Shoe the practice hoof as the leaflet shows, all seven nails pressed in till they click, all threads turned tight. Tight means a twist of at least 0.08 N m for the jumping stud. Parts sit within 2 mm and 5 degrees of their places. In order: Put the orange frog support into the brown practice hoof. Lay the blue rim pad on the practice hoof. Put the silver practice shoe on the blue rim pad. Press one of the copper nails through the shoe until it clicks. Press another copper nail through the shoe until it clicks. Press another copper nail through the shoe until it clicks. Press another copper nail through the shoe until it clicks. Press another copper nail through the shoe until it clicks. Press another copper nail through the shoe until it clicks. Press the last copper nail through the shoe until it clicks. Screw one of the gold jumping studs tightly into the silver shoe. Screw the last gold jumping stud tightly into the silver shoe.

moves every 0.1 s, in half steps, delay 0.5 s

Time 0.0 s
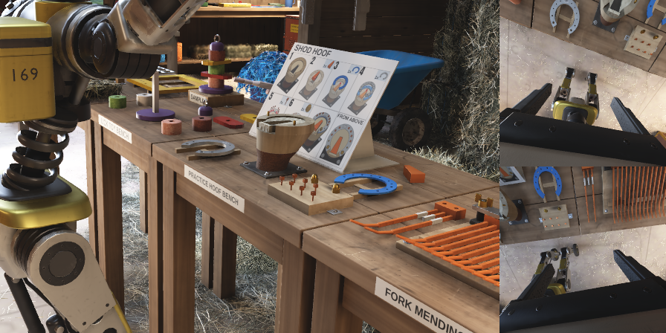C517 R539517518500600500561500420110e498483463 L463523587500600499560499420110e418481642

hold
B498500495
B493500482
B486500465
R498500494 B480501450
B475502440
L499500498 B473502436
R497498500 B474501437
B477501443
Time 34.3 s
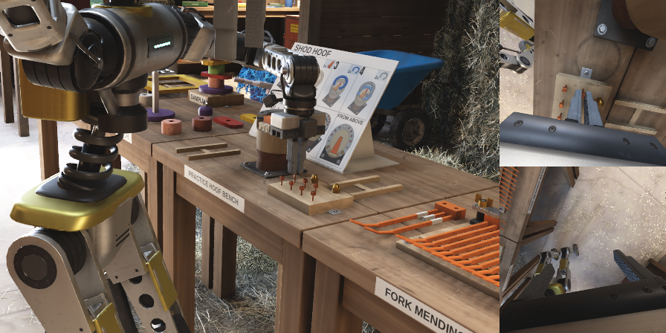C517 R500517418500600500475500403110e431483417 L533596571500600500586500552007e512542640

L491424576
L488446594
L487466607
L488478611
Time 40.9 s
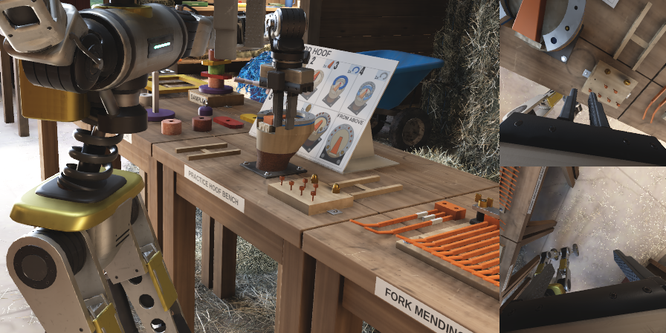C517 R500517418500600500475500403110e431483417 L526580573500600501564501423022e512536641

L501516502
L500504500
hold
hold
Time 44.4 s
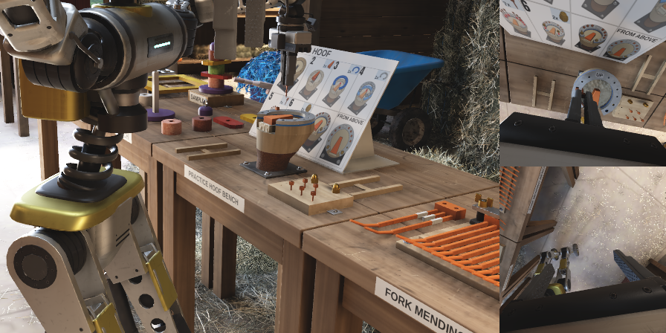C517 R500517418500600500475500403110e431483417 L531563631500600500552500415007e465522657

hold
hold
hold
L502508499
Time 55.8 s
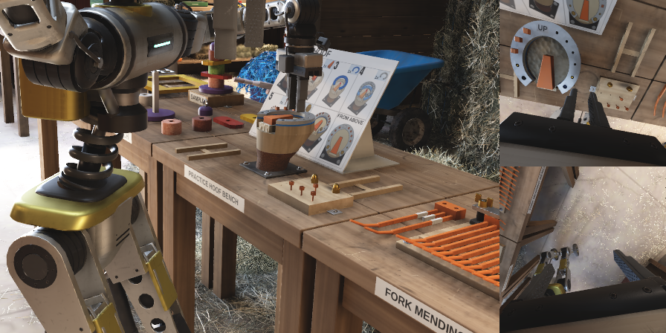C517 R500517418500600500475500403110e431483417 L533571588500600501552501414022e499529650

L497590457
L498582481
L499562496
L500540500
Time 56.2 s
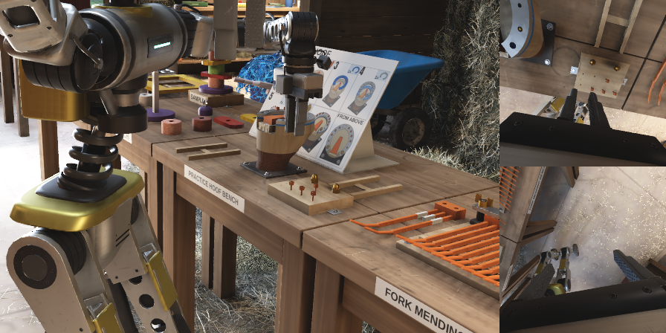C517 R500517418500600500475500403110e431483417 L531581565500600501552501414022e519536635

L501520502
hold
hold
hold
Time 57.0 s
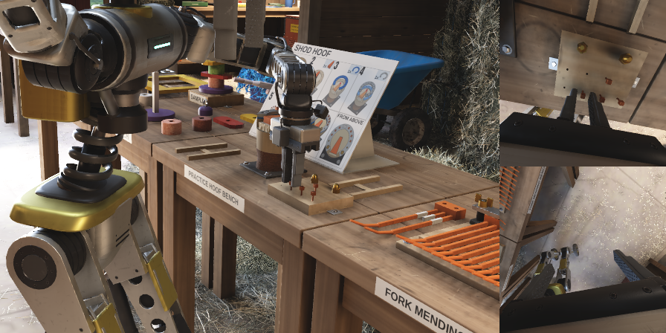C517 R500517418500600500475500403110e431483417 L530601559500600500552500415022e521545630

L500492500
L500478500
L500464500
L500452503
L504440515
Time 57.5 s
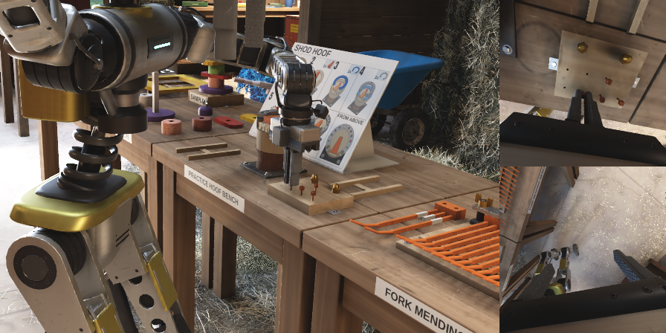C517 R500517418500600500475500403110e431483417 L530601559500600500552500415007e521545630

L509426534
L512422557
L515428574
L518436588
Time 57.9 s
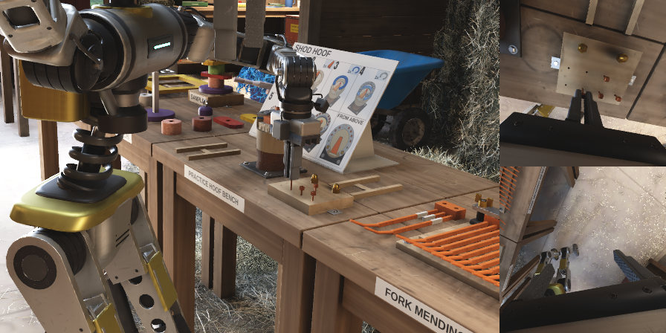C517 R500517418500600500475500403110e431483417 L530595559500600500552500414007e521543631

L520444594
L520450596
L521452598
L520460594
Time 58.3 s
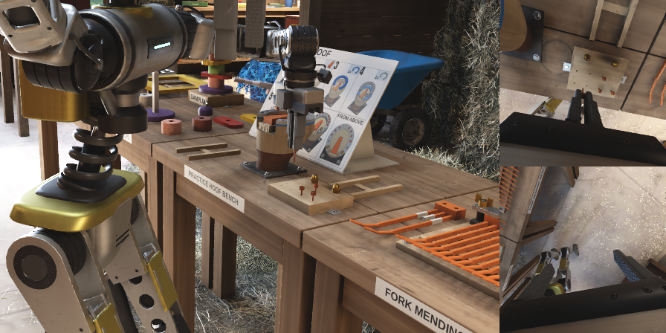C517 R500517418500600500475500403110e431483417 L532579568500600500552500414007e514534639

L520476586
L514494566
L509514537
L506526513
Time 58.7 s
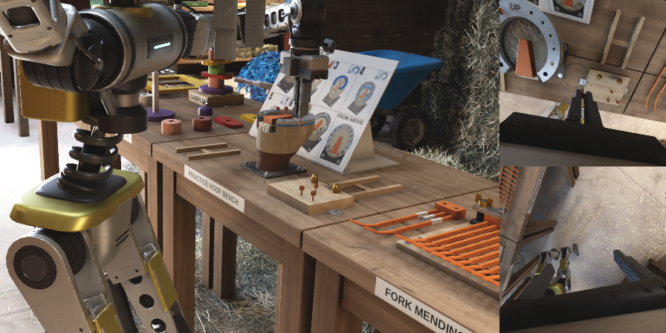C517 R500517418500600500475500403110e431483417 L536567589500600500552500415007e498529650

L501524502
L499516498
L500508500
L500504500
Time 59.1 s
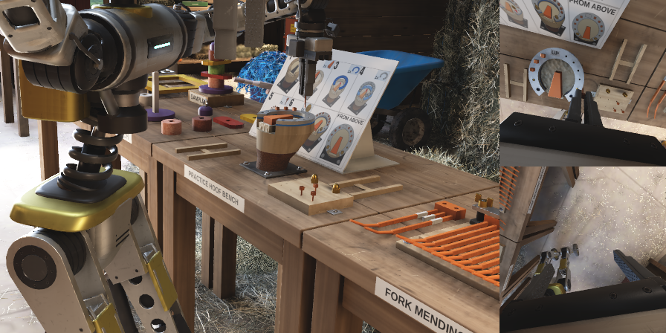C517 R500517418500600500475500403110e431483417 L540563606500600500552500415007e489527654

hold
hold
hold
L498508501
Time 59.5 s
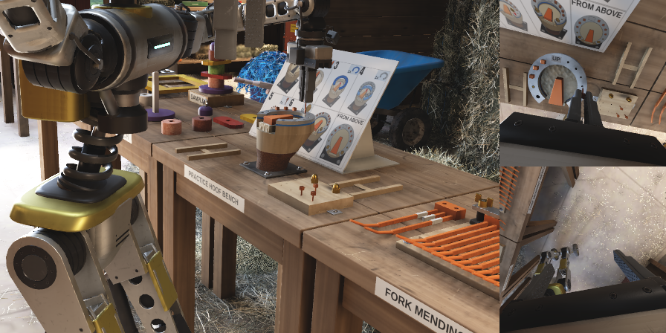C517 R500517418500600500475500403110e431483417 L540567606500600500552500414007e488527654

L498516501
L498522501
L500524500
L500526500
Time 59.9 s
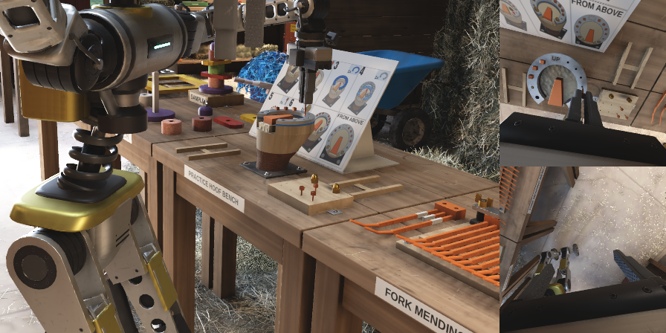C517 R500517418500600500475500403110e431483417 L540568606500600500552500415007e488527654

L500528500
L500530500
L500530500
L500522500
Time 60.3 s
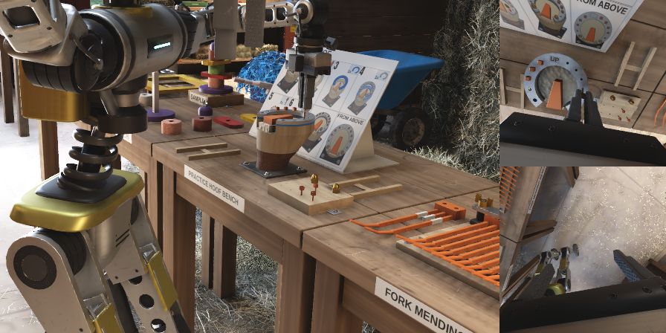C517 R500517418500600500475500403110e431483417 L540572607500600500552500415007e487527654

hold
hold
L500504500
L500500500
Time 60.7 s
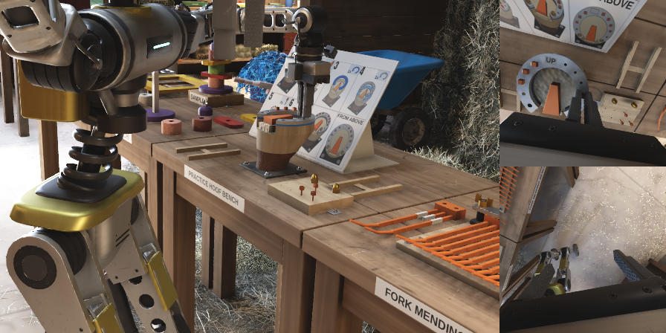C517 R500517418500600500475500403110e431483417 L540577607500600500552500415007e486527655

L500498500
hold
hold
L500498500500500500510
L500498500500500500506
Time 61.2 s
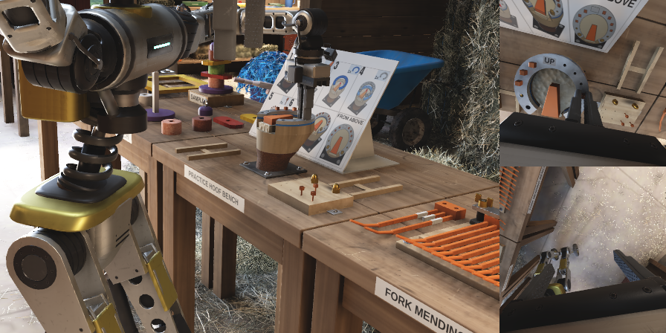C517 R500517418500600500475500403110e431483417 L540577607500600500552500414007e486527655

hold
hold
hold
hold
L500480497500500500509
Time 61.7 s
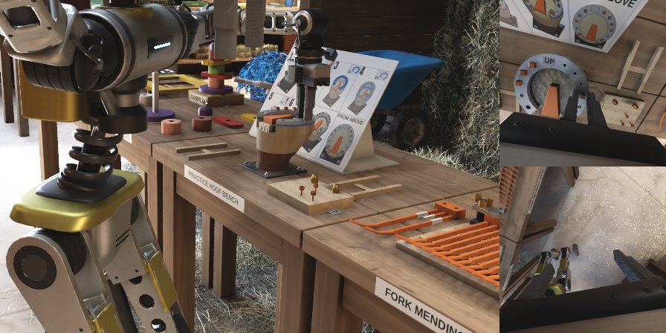C517 R500517418500600500475500403110e431483417 L540577607500600500552500414016e486527655

L500464490
L502472460
L505492425
L506520404e579518468
L505546397e582520458
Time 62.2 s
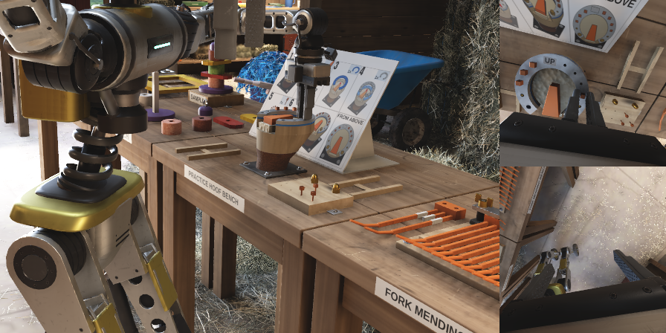C517 R500517418500600500475500403110e431483417 L540575606500600500552500414017e487527654

L504558395e583528447
L505562397e581532438
L505564399e573538435
L504564402e565540431
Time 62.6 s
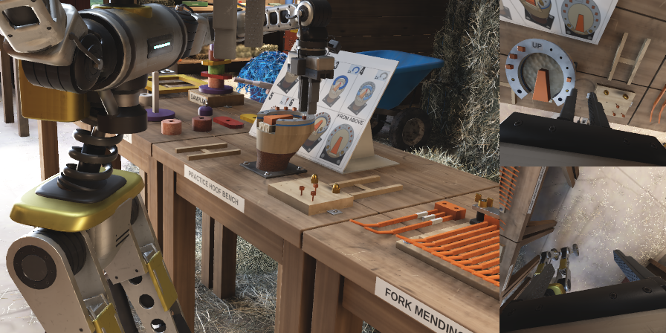C517 R500517418500600500475500403110e431483417 L541573592500600500552500415022e499530650

L502560419e548538439
L503554442
L502546470
L500534490
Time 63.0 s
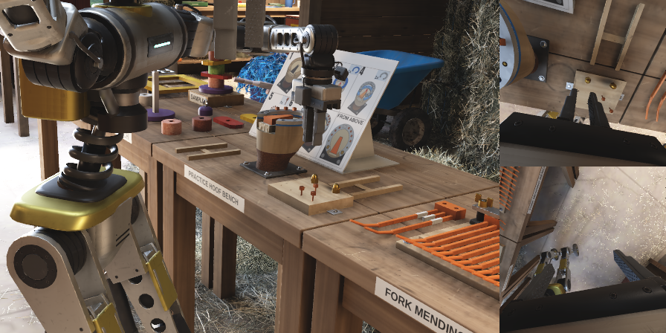C517 R500517418500600500475500403110e431483417 L542587569499600500552501415022e517537636

L500518500
hold
hold
hold
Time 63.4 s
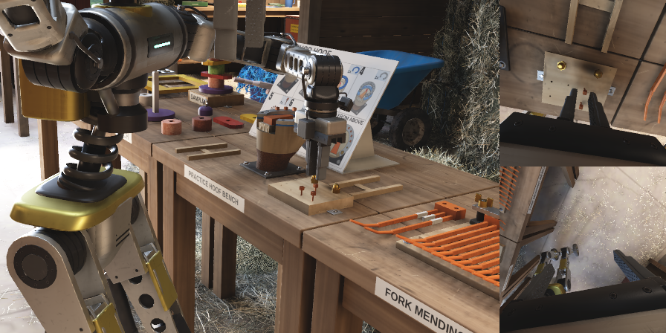C517 R500517418500600500475500403110e431483417 L542599556499600500552501415022e525544626

L500500500500500500478
hold
hold
hold
L500492500
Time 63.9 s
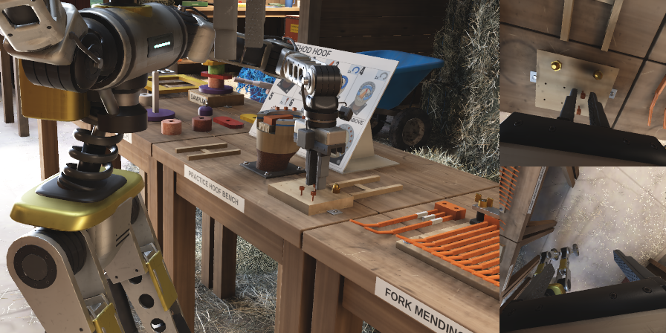C517 R500517418500600500475500403110e431483417 L542601556500600500552500415022e525545626

L500476500
L501460502
L501448504
L501434520
L500422546
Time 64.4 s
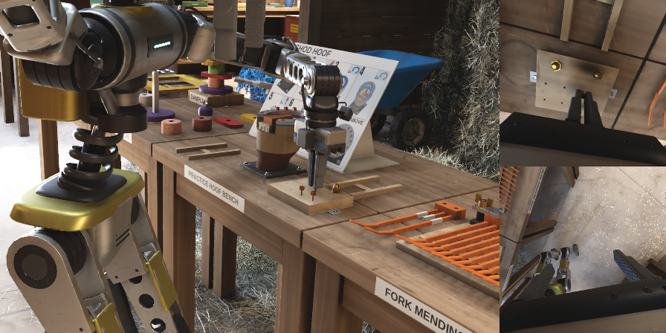C517 R500517418500600500475500403110e431483417 L542601556499600500552500415007e525545626

L501422568
L500430587
L501442598
L503448604
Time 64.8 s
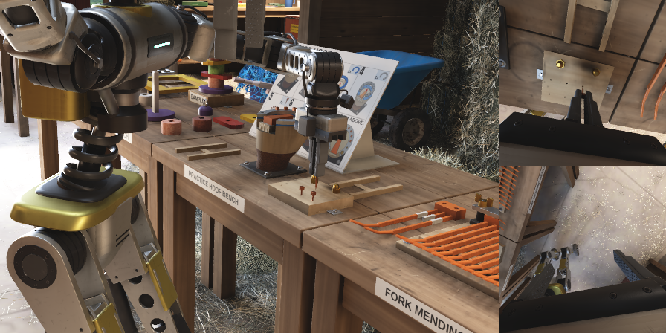C517 R500517418500600500475500403110e431483417 L542592557500600500552500414007e524540627

L503452607
L502454608
L501462604
L500474597
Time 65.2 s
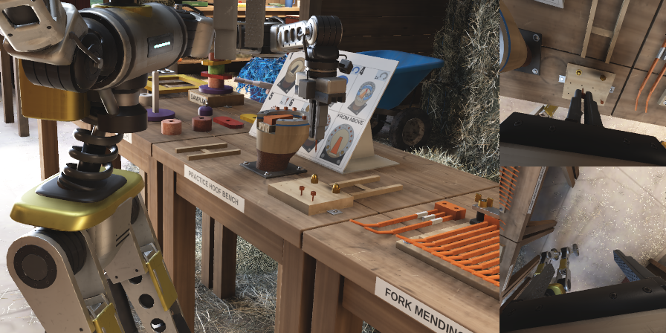C517 R500517418500600500475500403110e431483417 L543575573500600500552500415007e513533640

L501492576
L502514544
L502526519
L501524504
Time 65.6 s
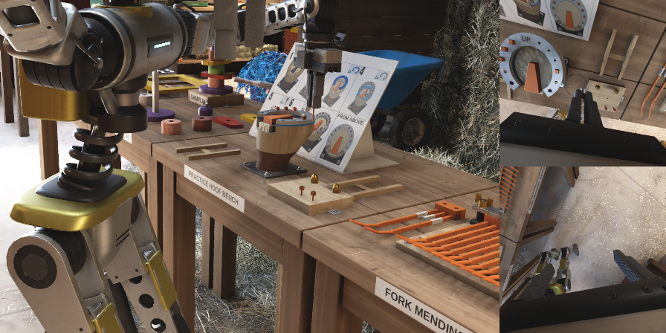C517 R500517418500600500475500403110e431483417 L543565597500600500552500415007e496528651

L500518500
L500510500
hold
L499502498
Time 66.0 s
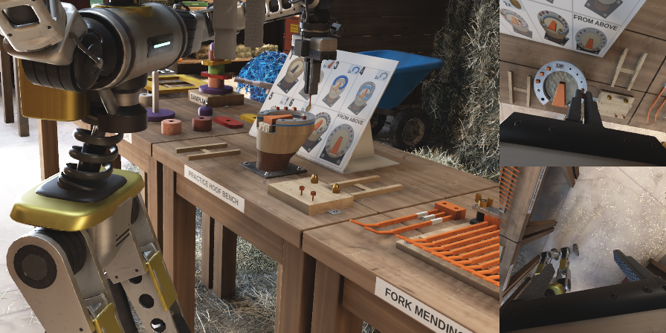C517 R500517418500600500475500403110e431483417 L543564611500600500552500415007e488527654

hold
L500500500
hold
hold
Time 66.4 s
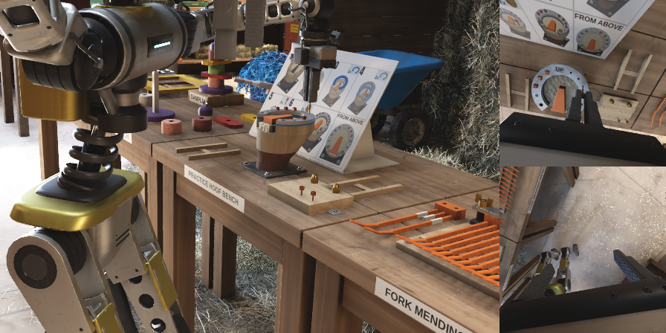C517 R500517418500600500475500403110e431483417 L543568611500600500552500415007e487527654

L500506500
L499514498
L499518498
L500518500
L500520500
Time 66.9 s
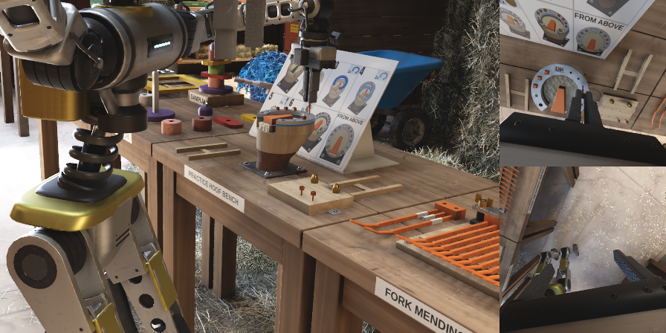C517 R500517418500600500475500403110e431483417 L543568611500600500552500415007e487526654

L500524500
L500526500
L500524500
L500518500
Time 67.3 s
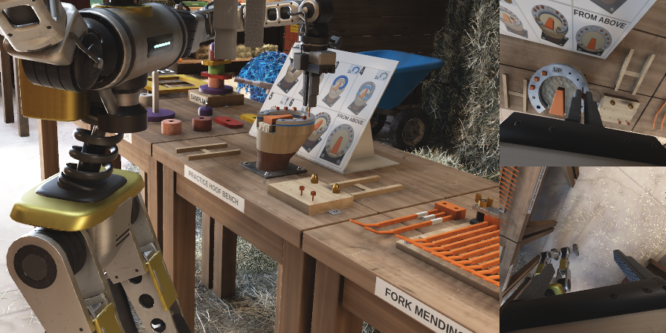C517 R500517418500600500475500403110e431483417 L543571611500600500552500415007e487527654

L500514500
L500510500
hold
hold
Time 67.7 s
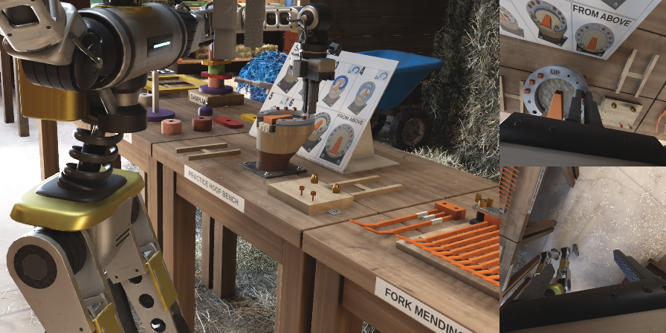C517 R500517418500600500475500403110e431483417 L543575611500600500552500415007e486526655

L500514500
L500518500
L500516500
L500512500
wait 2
